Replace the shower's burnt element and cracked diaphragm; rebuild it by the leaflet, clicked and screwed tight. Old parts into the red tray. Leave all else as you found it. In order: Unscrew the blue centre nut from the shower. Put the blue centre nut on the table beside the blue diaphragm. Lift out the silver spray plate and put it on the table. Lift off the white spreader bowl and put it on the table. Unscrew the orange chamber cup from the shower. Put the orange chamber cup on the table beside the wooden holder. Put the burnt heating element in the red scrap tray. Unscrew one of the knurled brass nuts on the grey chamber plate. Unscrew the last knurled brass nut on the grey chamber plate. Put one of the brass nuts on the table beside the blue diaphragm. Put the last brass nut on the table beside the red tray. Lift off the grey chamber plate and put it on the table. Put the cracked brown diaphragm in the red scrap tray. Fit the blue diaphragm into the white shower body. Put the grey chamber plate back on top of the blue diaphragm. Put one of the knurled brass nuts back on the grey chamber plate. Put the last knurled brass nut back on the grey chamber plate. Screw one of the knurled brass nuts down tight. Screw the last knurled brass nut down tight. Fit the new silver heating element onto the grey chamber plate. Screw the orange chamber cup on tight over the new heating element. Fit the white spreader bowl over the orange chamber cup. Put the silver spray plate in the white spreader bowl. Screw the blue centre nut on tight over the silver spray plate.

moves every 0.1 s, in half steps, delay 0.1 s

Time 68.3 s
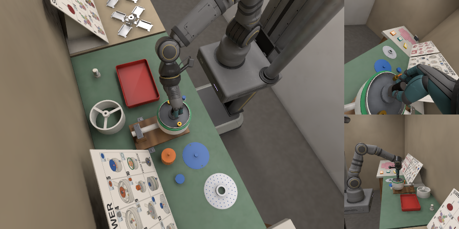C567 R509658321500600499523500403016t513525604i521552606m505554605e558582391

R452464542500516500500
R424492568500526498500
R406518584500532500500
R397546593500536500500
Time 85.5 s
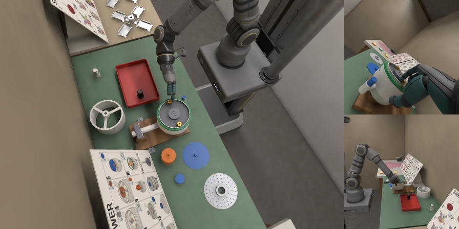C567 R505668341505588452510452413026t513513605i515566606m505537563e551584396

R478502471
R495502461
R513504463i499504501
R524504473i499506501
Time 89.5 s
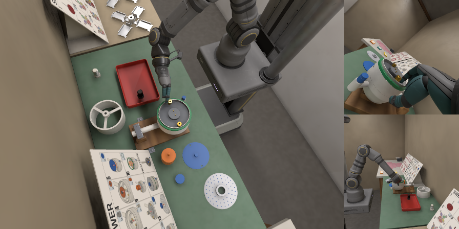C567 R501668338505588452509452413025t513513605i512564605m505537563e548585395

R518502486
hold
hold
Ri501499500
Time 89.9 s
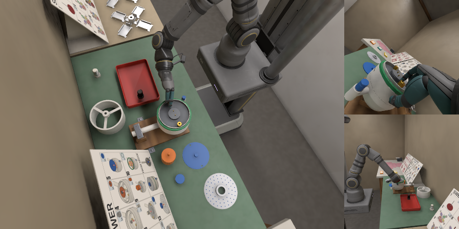C567 R504668334505588452509452413025t513513605i513566605m505537563e549584394

hold
R500496502i500499500
R500482502
R498462500500502500500
R497436494502506498500
R492422483507516495500
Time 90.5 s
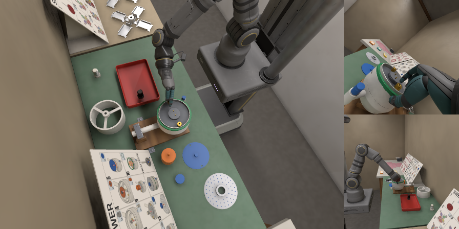C567 R504664334505588452508452413025t513513605i513565605m505537563e551584395

R486426458516538488500
R477440432525562481500
R475460420527574479500
R476474424526576483500
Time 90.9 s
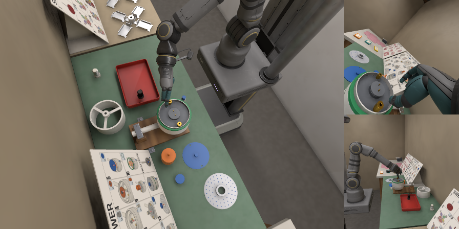C567 R501652326501592462482463409025t513513605i513565605m505537563e562580398

R480484437524570489500
R485488449517558494500
R489490462512546498500
R492496471508538499500
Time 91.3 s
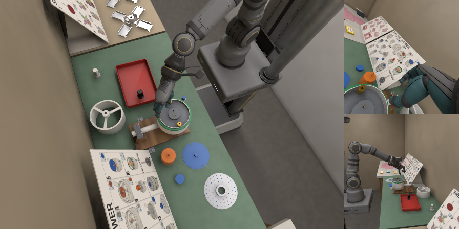C567 R498650316496597476444478420025t513513605i513565605m505537563e566580397

R496496473508536499500
R496498473508536499500
R498498473510540499500
R498500473510548499500e506508458
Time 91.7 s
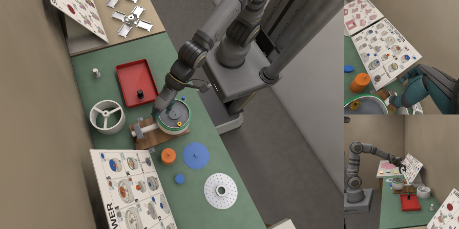C567 R497649311492598483428482433025t513513605i513565605m505537563e566580395

R498498473512556502500
R500498472513562506500
R507500475515576510500
R517504478516590514500
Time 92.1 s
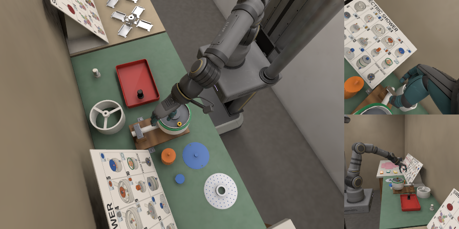C567 R497649306487599494410486460025t513513605i513565605m505537563e566582386

R530508486516600518500
R539512495515602524500
R552518505512602530500
R559524514512600534500
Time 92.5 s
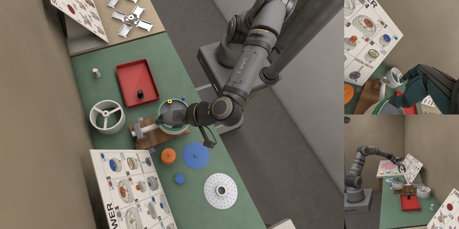C567 R501650304479597511403478509025t513513605i513565605m505537563e569590368

R560530520509594536500
R555538526507584535500
R541556522504560527500
R524572515504536515500
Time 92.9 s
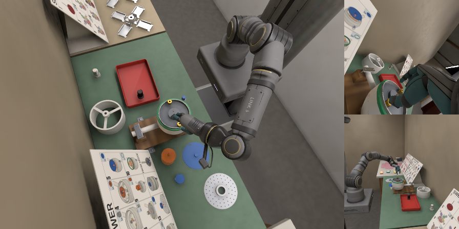C567 R513655307469589532434455561025t513513605i513565605m505537563e572605352

R509572509501516504500
R501558504
R500534502
hold
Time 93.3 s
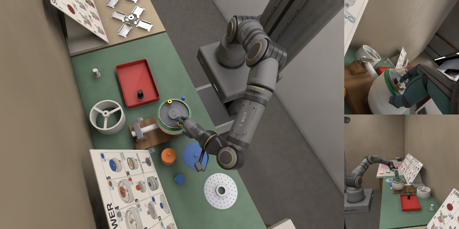C567 R515666309469588537443452567025t513513605i513565605m505537563e572614346

hold
hold
R495498491500500500500
R495498479
R502498470
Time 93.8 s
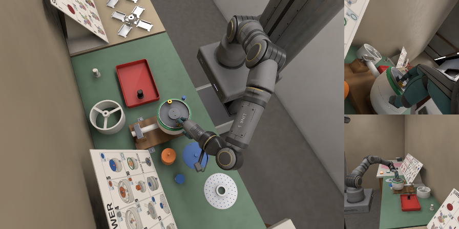C567 R515668309469588537443452567025t513513605i513565605m505537563e572615345

R514500470
R527498481
R533496494
R528494514
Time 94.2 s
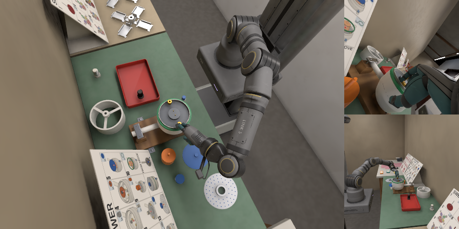C567 R516668303469588537443452567026t513513605i514568605m505537563e571621343

R520496529i499497500
R499498536i498499500
R481502536
R466504526i498505500
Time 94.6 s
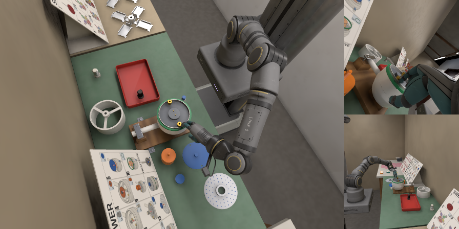C567 R520667306469588536443452567023t513513605i514561605m505537563e574616345

R462504511i499506501
R467502490i500507501
R483502478
R502498470i501500500
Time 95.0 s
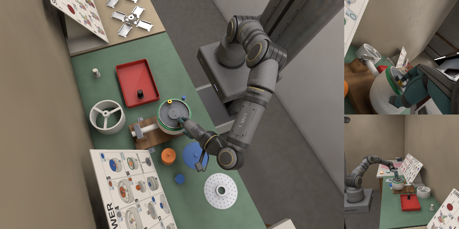C567 R515668308469588537443452567025t513513605i512566606m505537563e572615345

R516498472
R527496481i501498500
R531496494i500496499
R529496512i499495499
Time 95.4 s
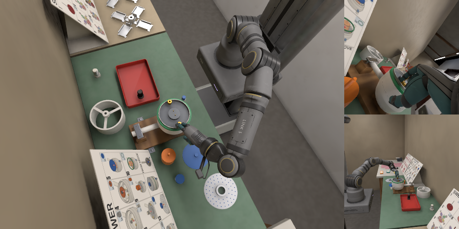C567 R516668303469588537443452567027t513513605i514569606m505537563e571620343

R521496527i498494499
R503500539
R483502538i498500500
R468504526i497505501
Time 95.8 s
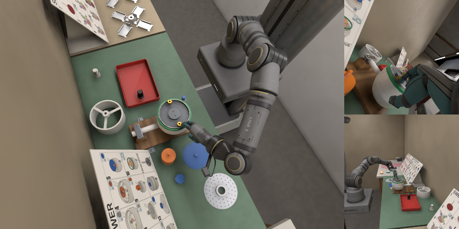C567 R520667306469588536443452567022t513513605i514560604m505537563e574616345

R460506513i498508501
R465502491i499509501
R479502477
R502498470i501501500
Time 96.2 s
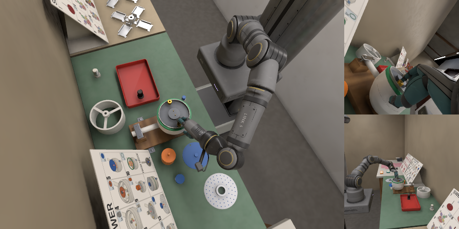C567 R515668308469588537443452567025t513513605i512565605m505537563e572615345

R518498472i501499500
R527496481
R531496492i500496500
R529494512i499495500
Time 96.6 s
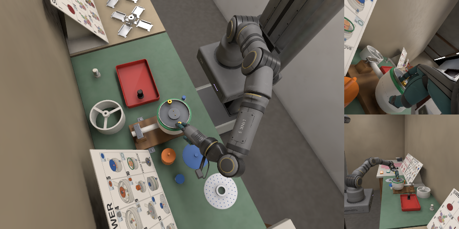C567 R516668303469588537443452567027t513513605i514569605m505537563e571620343

R523494527i498494500
R505498541i497495499
R483502538i498500500
R468504526i498504500
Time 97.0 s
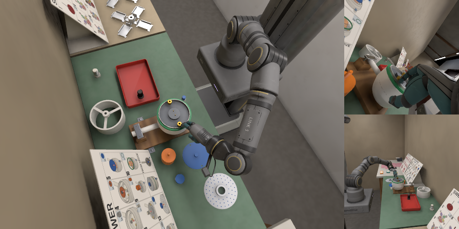C567 R520667305469588536443452566023t513513605i514561605m505537563e574616345

R462506511i498508501
R465504493i499509501
R477502477i500506500
R500498470i501502500
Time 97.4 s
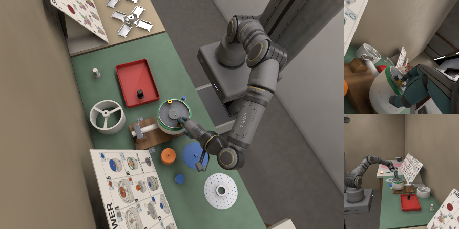C567 R515668308469588537443452567025t513513605i511565605m505537563e572615345

R518498470i501499500
R527496481
R531496494i500495500
R529496512
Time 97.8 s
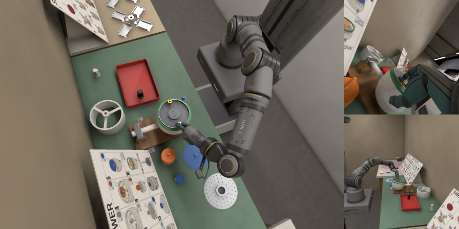C567 R516668303469588537443452567027t513513605i513570605m505537563e571620343

R523496527i498494500
R505498541i497495499
R482502540i498500500
R468504528i497504500
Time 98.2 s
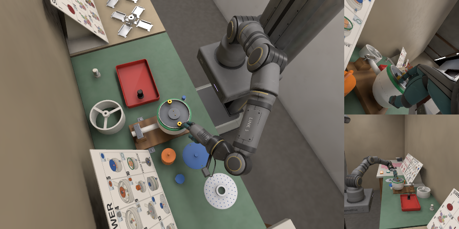C567 R520667306469588536443452566022t513513605i514560605m505537563e574616345

R462506513i498508501
R465504493i499509501
R477502477i500506501
R500500470i501502500
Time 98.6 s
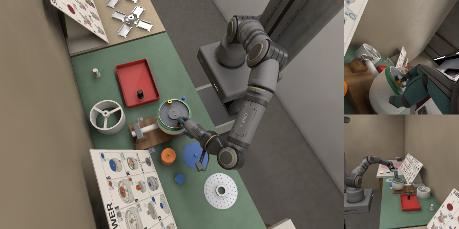C567 R515668309469588537443452567025t513513605i512565605m505537563e572615345

R516498470i501500500
R527496481i501498500
R531496494
R528496514i499496500
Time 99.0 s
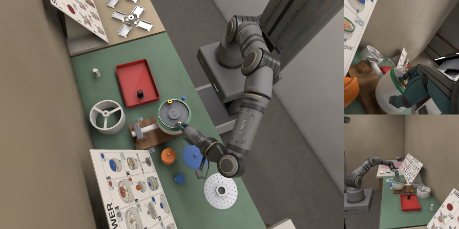C567 R516668304469588537443452567027t513513605i513569606m505537563e571620343

R523496527i498495499
R507498539i496495499
R484502540
R468504528i497504500
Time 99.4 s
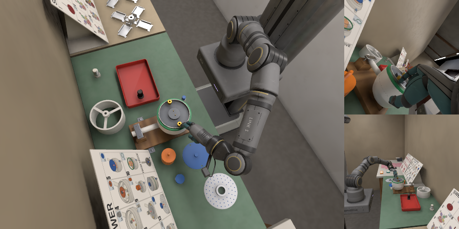C567 R520667306468588536443452566022t513513605i515560605m505537563e574616345

R462506515i498508501
R467504506i498510501
Ri499506501
Ri501502500
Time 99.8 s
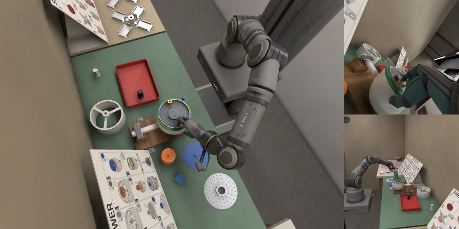C567 R515668309469588537443452567025t513513605i511565605m505537563e572614346

Ri502499500
hold
R498498500
R497498490i500499500
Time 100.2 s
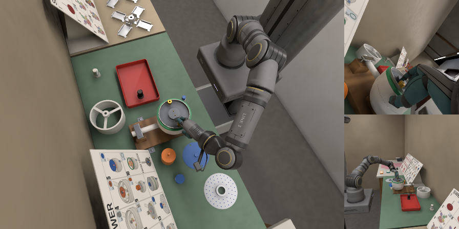C567 R514668309469588537443452567026t513513605i513566605m505537563e572614346

R497498477
R504500470
R516498470
R527496481
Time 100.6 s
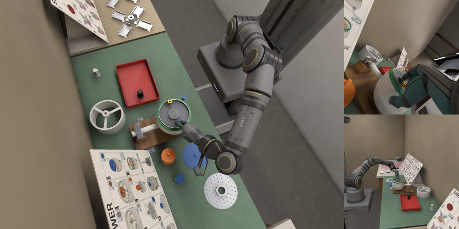C567 R515668305469588537443452567026t513513605i513567605m505537563e571618344

R533496494
R528496514i499497500
R520496529
R499498536i498500500
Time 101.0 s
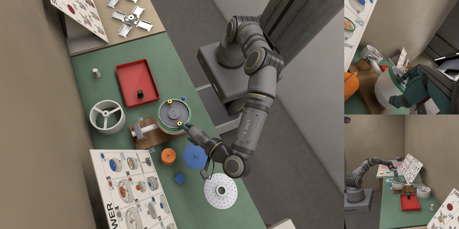C567 R520668304469588536443452567024t513513605i514564605m505537563e573619343

R481502536
R466504526i498505500
R462504511i499507501
R467502491
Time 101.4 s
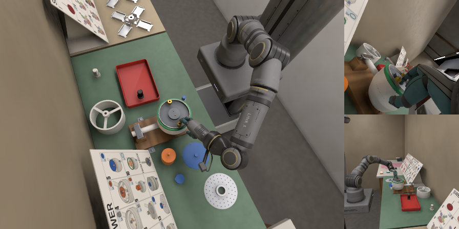C567 R517668309469588537443452567024t513513605i512563605m505537563e574614346

R483502476
R500498470i501500500
R516498470i501499500
R527496481
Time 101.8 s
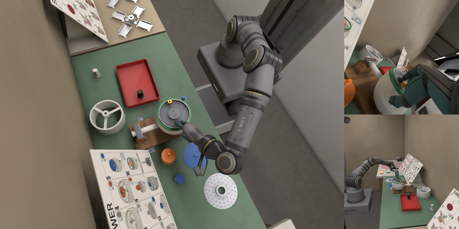C567 R515668305469588537443452567026t513513605i512568606m505537563e571618344

R533496494i500497499
R528496514i499495499
R523496527i498494499
R503498539
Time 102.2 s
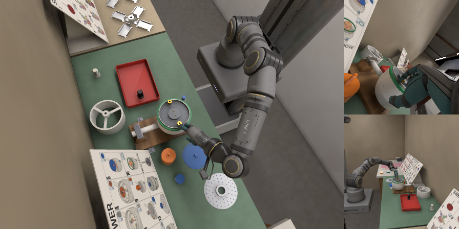C567 R519668304469588536443452566025t513513605i514565605m505537563e572619343

R483500536i498500500
R469502524i498501500
R464504509i499503500
R471502490
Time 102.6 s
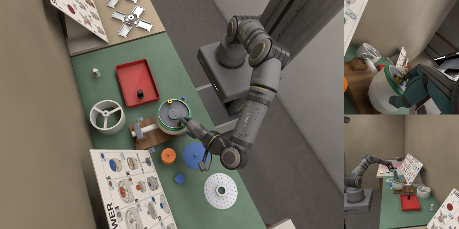C567 R517668309469588536443452567024t513513605i512563605m505537563e574613346

R483500476i501502500
R502498470
R516498472
R527496481
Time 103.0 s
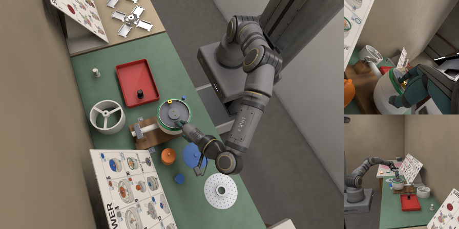C567 R515668305469588537443452567026t513513605i513566605m505537563e571618344

R531496494
R526496514
R516498528
R497500534
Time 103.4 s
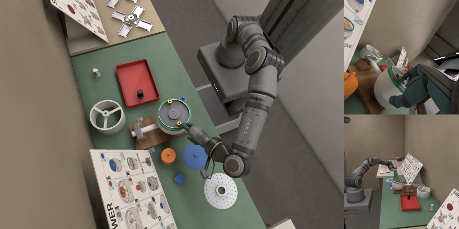C567 R519667304469588537443452567025t513513605i513565605m505537563e573619344

R481502534
R467502522i500503501
R464502509
R475502503
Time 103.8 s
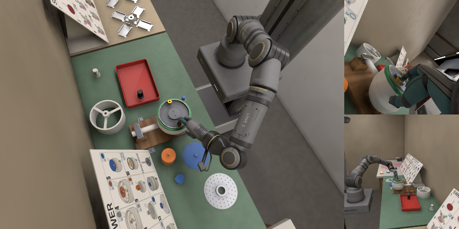C567 R518668309469588536443452567025t513513605i513566605m505537563e574614346

Ri500499500
hold
R498498502
hold
R498496502
R498482502
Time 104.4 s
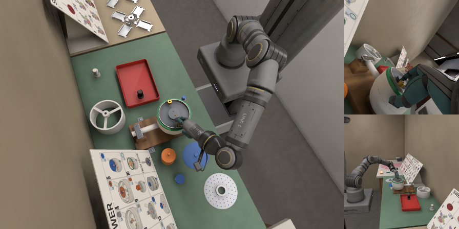C567 R514668309469588537443452567025t513513605i513566606m505537563e572614346

R500466502
R500452502
R500452502
R498466502
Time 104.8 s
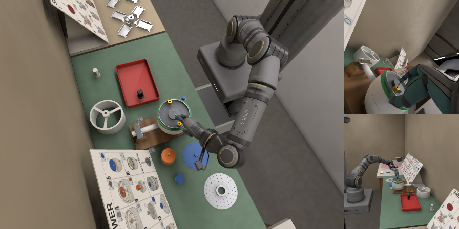C567 R514662309469588537443452567025t513513605i513566606m505537563e573612347

hold
hold
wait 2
Rt500497500i501503500m500500503
Rt499490501i503510501m499502517
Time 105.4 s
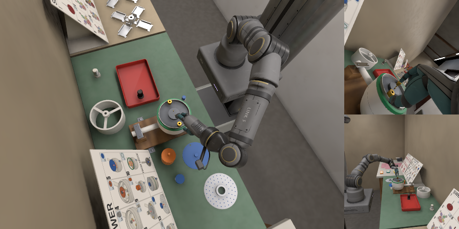C567 R514659309469588537443452567025t513513605i513566606m505537563e572611347

Rt500482500i504519500m499519535
Rt500480498i505518498m500546537
Ri505511498m501545524
Ri503505498m501534507
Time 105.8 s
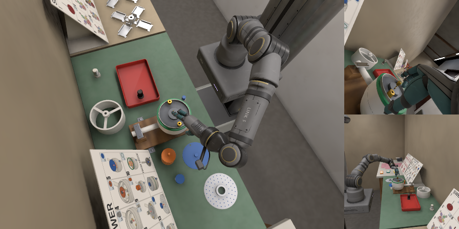C567 R514659309469588537443452567068t513495604i517585606m504565603e572611347

Rm501516500
hold
Rt500499500
hold
hold
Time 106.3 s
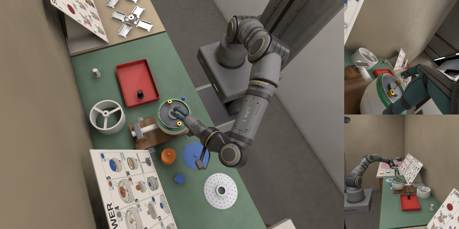C567 R514659309469588537443452567081t513489603i519585605m506589605e572611347

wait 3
R498498502491504493500t500509501i501497500m500495500
R495498505482506487500t500515501i501491500m500490500
R493500507472508482500t500515501i501491500m500488500
R493502509472510482500t500512500m500488500
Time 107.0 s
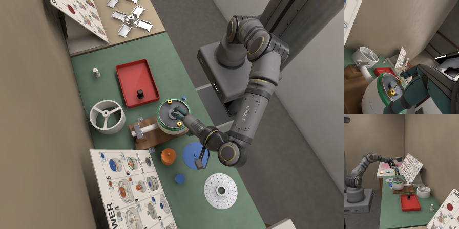C567 R514659309471589535443455569078t513494604i520583606m506586605e572610348

R493502507472510480500t500512500i500494499m500488500
R493504509472510480500t500513500i500491499m500488500
R493504509473510478500t500511500i500490500m500488500
R495504509472510480500t500503500i500489500m500495500
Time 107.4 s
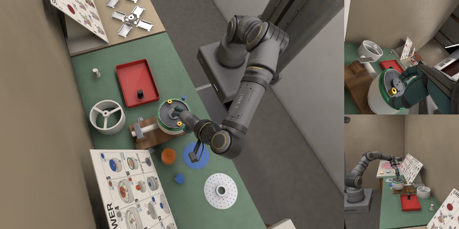C567 R514660310483597520443474578048t513511605i520572606m506571605e569604353

R493506507476508481500t500503500i500495500m500495500
R493508507480508483500t500499500i500497500m500499500
R496510503487506488500t500506499i499497499m500496499
R497510504t500501500i500497500m500498500
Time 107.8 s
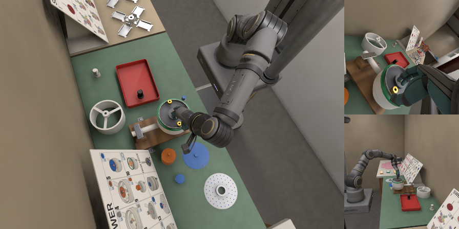C567 R513662310497600503446496584031t513518605i520562606m506562605e566600357

R500512502496500497500t500507499i500496499m500496499
R500510502t501515496i499492498m500492498
R498506502t500499500i500501500m500500501
R498502502i500503501m500502501
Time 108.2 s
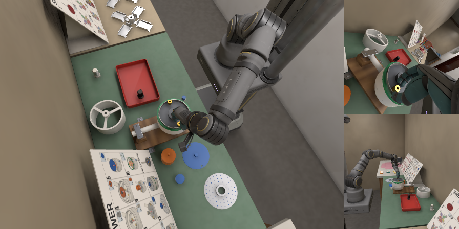C567 R513663311500600500448500585023t513522604i520558605m506558605e565599357

Rt499490502m500504501
Rt500496501
hold
Rt500504500i500497500m500497500
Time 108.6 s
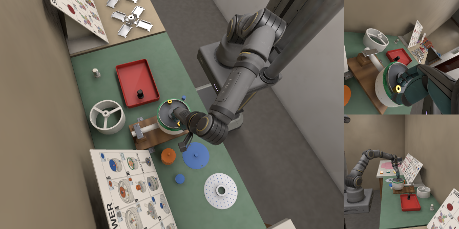C567 R513664311500600500448500585027t512519605i520559605m506559605e565599357

Rt500506500i500495500m500495500
Rt500506500i500495500m500495500
Rt500505500i500495500m500495500
Rt500505500i500495500m500495500
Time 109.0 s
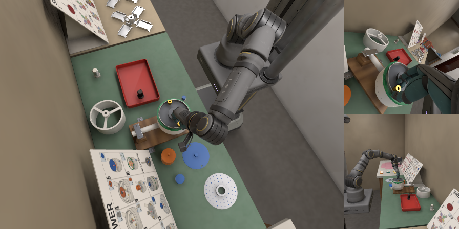C567 R513664311500600500448500585017t513525605i520554605m506554605e565599357

Rt500505500i500495500m500495500
Rt500500499i500495500m500495500
Rt500499500m500499500
Rt500508498i500497499m500498499
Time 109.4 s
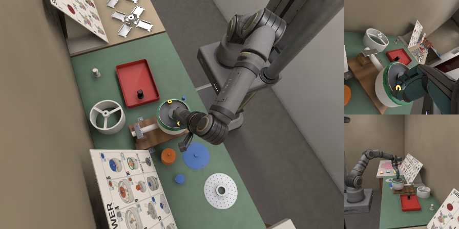C567 R513664311500600500448500585011t513527605i520550606m506550606e565599357

Rt501516496i499496498m499496498
Rt502517495i499495498m499494497
R500502502t501512496i499495498m500495497
R500502502500498500500
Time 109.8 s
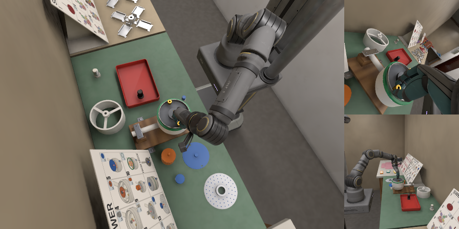C567 R513664310500600500447500585007t513529604i520549605m505550605e565599357

R500502502500482500500
R498500502500460500500t501513496m499494498
R498500502500432500500t501514495i498494497m499493497
R498500502500414500500t501515494i498493497
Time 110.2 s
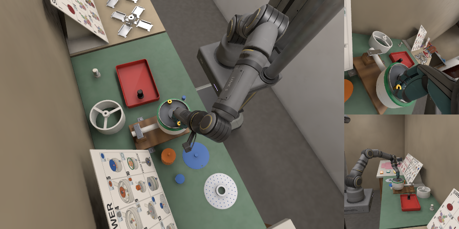C567 R513664310500600500435500576007t513529604i520549605m505550605e566597359

R498500502500404500500t501516494m500493497
R499498504500406500500
R497496504500434502500
hold
